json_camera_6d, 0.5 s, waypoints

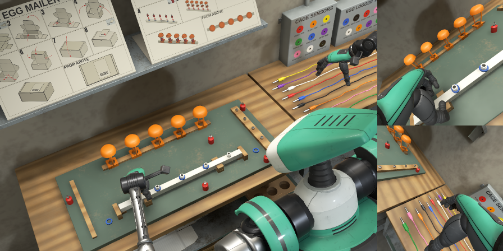R 542 -180 1688, 8 69 72, -80 -39 46, 96, tips 15 -12 123, 21 106 124, 4 106 125, -13 107 122, -28 104 102. L -142 220 1529, 21 64 74, 35 65 -67, 19, tips 17 -23 107, 17 -70 108, 6 -44 71, -10 -41 63, -22 -40 56. Base. Camera 1306, -9 -70 -71
{"right": {"position": [0.542, -0.180, 1.688], "rotation": [-0.600, 0.605, -0.524, -0.797, -0.389, 0.462], "gripper": 0.096, "thumb": [0.015, -0.012, 0.123], "index": [0.021, 0.106, 0.124], "middle": [0.004, 0.106, 0.125], "ring": [-0.013, 0.107, 0.122], "little": [-0.028, 0.104, 0.102]}, "left": {"position": [-0.142, 0.220, 1.529], "rotation": [0.914, -0.397, 0.082, 0.345, 0.655, -0.673], "gripper": 0.019, "thumb": [0.017, -0.023, 0.107], "index": [0.017, -0.070, 0.108], "middle": [0.006, -0.044, 0.071], "ring": [-0.010, -0.041, 0.063], "little": [-0.022, -0.040, 0.056]}, "base": [0.000, 0.000, 0.000]}

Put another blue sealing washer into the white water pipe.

{"right": {"position": [0.542, -0.180, 1.688], "rotation": [-0.600, 0.605, -0.524, -0.797, -0.389, 0.463], "gripper": 0.096, "thumb": [0.015, -0.012, 0.123], "index": [0.021, 0.106, 0.124], "middle": [0.004, 0.106, 0.125], "ring": [-0.013, 0.107, 0.122], "little": [-0.028, 0.104, 0.102]}, "left": {"position": [-0.257, 0.291, 1.493], "rotation": [0.890, -0.384, 0.246, 0.445, 0.611, -0.655], "gripper": 0.019, "thumb": [0.017, -0.023, 0.107], "index": [0.017, -0.070, 0.108], "middle": [0.006, -0.044, 0.074], "ring": [-0.010, -0.041, 0.066], "little": [-0.021, -0.040, 0.059]}, "base": [0.000, 0.000, 0.000]}
